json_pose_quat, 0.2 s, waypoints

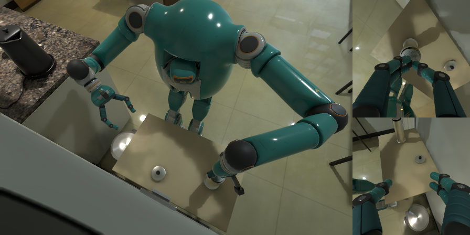R 418 -122 209, 17 71 -69, 97 -25 -1, 79, tips 0 -49 145, 12 47 147, -12 47 146. L 451 305 184, 0 -1 -100, 66 -75 1, 2, tips 0 10 146, 12 -8 147, -12 -10 147. Base. Camera 623 227 835, -42 -22 -88, -44 90 -2
{"right": {"position": [0.418, -0.122, 0.209], "rotation": [0.246, -0.726, -0.562, -0.309], "gripper": 0.079, "thumb": [0.000, -0.049, 0.145], "index": [0.012, 0.047, 0.147], "middle": [-0.012, 0.047, 0.146]}, "left": {"position": [0.451, 0.305, 0.184], "rotation": [0.004, 0.935, 0.355, -0.003], "gripper": 0.002, "thumb": [0.000, 0.010, 0.146], "index": [0.012, -0.008, 0.147], "middle": [-0.012, -0.010, 0.147]}, "base": [0.000, 0.000, 0.000]}

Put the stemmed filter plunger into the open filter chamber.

{"right": {"position": [0.418, -0.122, 0.210], "gripper": 0.080, "middle": [-0.012, 0.048, 0.146]}, "left": {"position": [0.451, 0.305, 0.172], "rotation": [0.004, 0.935, 0.355, -0.002], "gripper": 0.000, "thumb": [0.000, 0.005, 0.143], "index": [0.012, -0.003, 0.145], "middle": [-0.012, -0.006, 0.145]}}
